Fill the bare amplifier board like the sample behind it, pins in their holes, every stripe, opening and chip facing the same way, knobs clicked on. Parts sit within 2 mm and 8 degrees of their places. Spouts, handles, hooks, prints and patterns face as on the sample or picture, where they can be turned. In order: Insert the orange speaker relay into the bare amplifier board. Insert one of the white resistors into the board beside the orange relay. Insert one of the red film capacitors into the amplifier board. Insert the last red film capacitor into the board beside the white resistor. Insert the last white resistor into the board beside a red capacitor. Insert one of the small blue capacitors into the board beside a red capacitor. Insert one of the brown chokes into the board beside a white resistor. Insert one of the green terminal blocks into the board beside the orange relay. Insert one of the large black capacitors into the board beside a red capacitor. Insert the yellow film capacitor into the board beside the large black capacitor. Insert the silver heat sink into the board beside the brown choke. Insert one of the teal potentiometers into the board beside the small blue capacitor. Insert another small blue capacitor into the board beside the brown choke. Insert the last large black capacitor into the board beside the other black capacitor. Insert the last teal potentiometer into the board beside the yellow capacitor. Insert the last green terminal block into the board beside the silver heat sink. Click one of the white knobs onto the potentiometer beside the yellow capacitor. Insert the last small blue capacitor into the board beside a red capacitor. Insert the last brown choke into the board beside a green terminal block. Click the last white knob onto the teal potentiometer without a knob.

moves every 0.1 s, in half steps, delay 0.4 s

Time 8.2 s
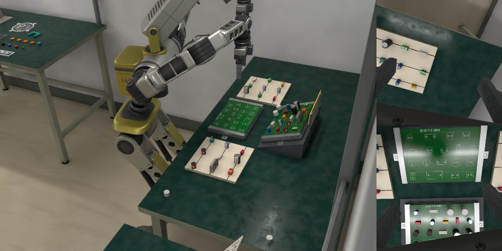C536 R544726651500600500526500597110e502670592 L557724758502600495539504592110e488683776

L503574503493540499500e506554511
L507574490494544497500e511556508
L511572480497548497500e518554504
L515568470497550497500e524548501
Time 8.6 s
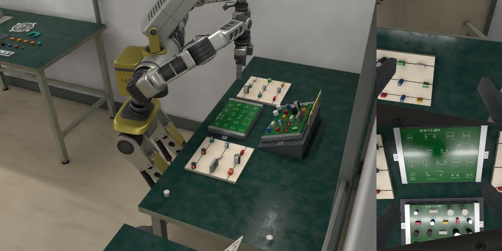C536 R544726651500600500526500597110e502671592 L556737765501600490558507581110e485693781

L518564461497552497500e531542496
L522554457498556496500
L522548454503556494500
L523540453504554493500e537528488
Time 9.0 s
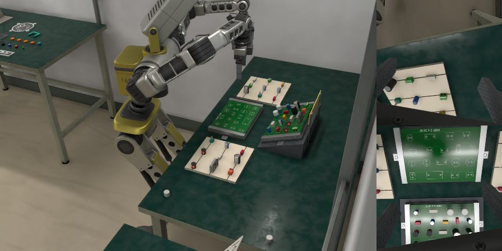C536 R544726651500600500526500597110e502670592 L558753762498599486582509556110e487705783

L524532454504552493500e538520486
Re499498501 L525524457506550494500e538504484
L522518460506546494500e535498486
L522510466508544494500e534496485
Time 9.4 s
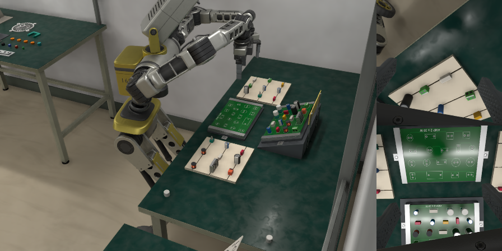C536 R544726651500600500526500597110e502670592 L562765752496599488598506518110e495714781

L518508470508538494500e527498487
L515506476507532496500e522498488
L512504481506526497500e517496491
L511502486506520497500e513498493
